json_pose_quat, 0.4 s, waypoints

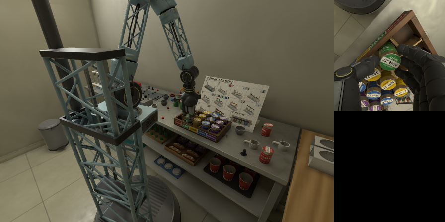R 377 -228 890, 15 1 -99, 85 51 13, 41, tips 0 -32 176, 30 24 177, 0 33 179, -30 24 177. Base. Camera -435 -510 1367, 78 43 -46, 47 -88 -3
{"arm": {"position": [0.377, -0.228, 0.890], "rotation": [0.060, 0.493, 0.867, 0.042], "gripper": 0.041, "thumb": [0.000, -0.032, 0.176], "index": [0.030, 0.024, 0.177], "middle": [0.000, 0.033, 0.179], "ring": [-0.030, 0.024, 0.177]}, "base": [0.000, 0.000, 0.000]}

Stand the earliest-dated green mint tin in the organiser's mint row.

{"arm": {"position": [0.377, -0.228, 0.881], "rotation": [0.062, 0.493, 0.867, 0.043], "gripper": 0.027, "thumb": [0.000, -0.026, 0.175], "middle": [0.000, 0.024, 0.177]}}
